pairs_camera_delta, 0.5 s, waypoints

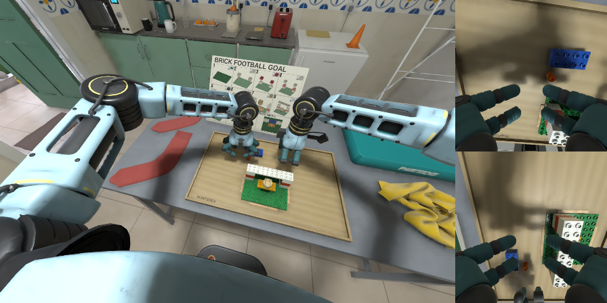R 207 16 553, -1 61 79, -23 77 -60, 37, tips 19 -27 111, 19 27 111, -19 27 111, -19 -27 111. L 48 9 604, 0 61 79, 99 11 -9, 27, tips 18 22 109, 19 -22 108, -19 -22 109, -19 22 109. Base. Camera 547, 0 -61 -79

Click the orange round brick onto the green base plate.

R: position x=+48 y=-11 z=+54 rotation rx=+0.2 ry=-0.7 rz=-1.3 grip=+1 thumb thumb_x=+0 thumb_y=+0 thumb_z=+0 index index_x=+0 index_y=+0 index_z=-1 middle middle_x=+0 middle_y=+0 middle_z=-1 ring ring_x=+0 ring_y=+0 ring_z=+0 | L: position x=+39 y=+17 z=+5 rotation rx=+0.2 ry=-4.9 rz=-6.6 grip=-1 thumb thumb_x=+0 thumb_y=+0 thumb_z=+0 index index_x=+0 index_y=+0 index_z=+0 middle middle_x=+0 middle_y=+0 middle_z=+0 ring ring_x=+0 ring_y=+0 ring_z=+0 | base forward=+0 left=+0 turn_left=+0.0
